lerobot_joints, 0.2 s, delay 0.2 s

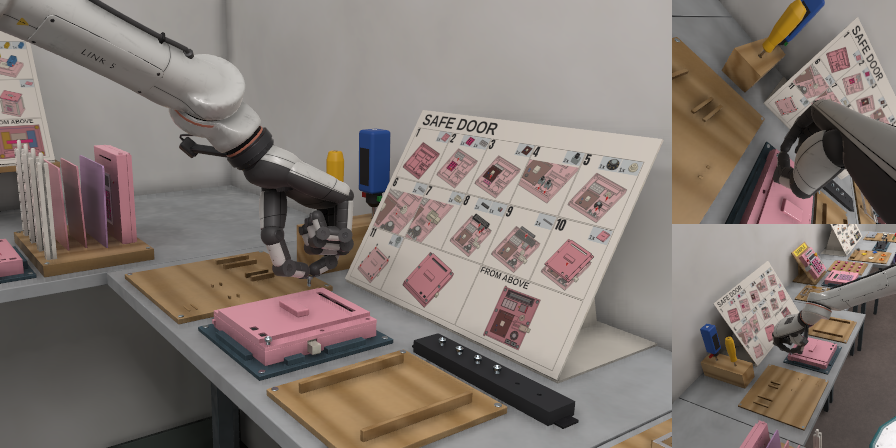R joints 48 12 103 -40 37 17, 439 -502 41, -19 -12 -98, 54 -84 0, 0, tips 24 55 155, 26 77 157, 9 62 100, -14 58 89, -30 56 80. Torso joints 285. Base. Camera -509 -517 362, 97 -2 -25, -2 -100 1
{"j1.pos": 47.7, "j2.pos": 12.3, "j3.pos": 103.4, "j4.pos": -40.1, "j5.pos": 37.3, "j6.pos": 17.0, "grip.pos": 0, "thumb_x.pos": 24.1, "thumb_y.pos": 54.6, "thumb_z.pos": 154.6, "index_x.pos": 26.2, "index_y.pos": 77.2, "index_z.pos": 157.0, "middle_x.pos": 9.3, "middle_y.pos": 62.0, "middle_z.pos": 99.6, "ring_x.pos": -13.9, "ring_y.pos": 58.1, "ring_z.pos": 88.7, "little_x.pos": -30.4, "little_y.pos": 55.9, "little_z.pos": 80.2, "t1.pos": 284.9, "forward.pos": 0.0, "left.pos": 0.0, "turn_left.pos": 0.0}

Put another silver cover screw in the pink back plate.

{"j1.pos": 48.8, "j2.pos": 12.7, "j3.pos": 103.0, "j4.pos": -37.0, "j5.pos": 36.2, "j6.pos": 14.8, "grip.pos": 0, "thumb_x.pos": 24.5, "thumb_y.pos": 57.2, "thumb_z.pos": 153.6, "index_x.pos": 26.5, "index_y.pos": 75.9, "index_z.pos": 156.2, "middle_x.pos": 8.9, "middle_y.pos": 61.8, "middle_z.pos": 100.3, "ring_x.pos": -14.1, "ring_y.pos": 57.9, "ring_z.pos": 88.9, "little_x.pos": -30.0, "little_y.pos": 55.9, "little_z.pos": 80.1, "t1.pos": 284.9, "forward.pos": 0.1, "left.pos": 0.2, "turn_left.pos": 0.0}
